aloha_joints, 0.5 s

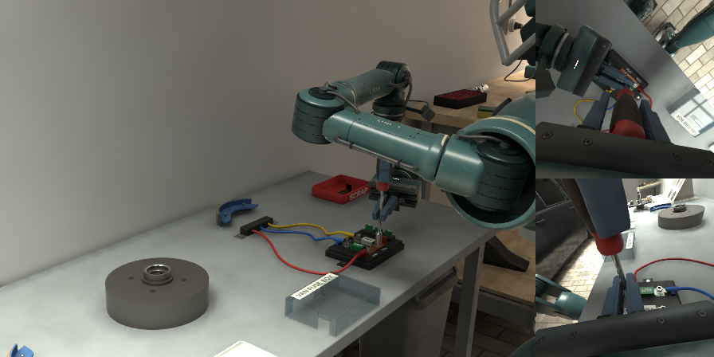R joints 56 46 -75 107 -47 43 -76, 376 4 102, -18 94 -30, 98 19 0, 7. L joints 101 16 -86 104 -78 95 -61, 377 0 196, 0 0 -100, -52 86 0, 46. Torso joints 342. Base. Camera -339 1278 652, 60 -74 -31, -77 -64 2
[1.764, 0.287, -1.496, 1.812, -1.364, 1.652, -1.060, 0.42, 0.970, 0.800, -1.316, 1.866, -0.824, 0.756, -1.333, 0.06, 0.342, 0.000, 0.000, 0.000]

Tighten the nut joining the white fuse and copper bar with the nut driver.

[1.841, 0.290, -1.580, 1.811, -1.306, 1.576, 0.102, 0.42, 0.969, 0.799, -1.315, 1.866, -0.823, 0.756, -1.334, 0.06, 0.342, 0.000, 0.000, 0.000]
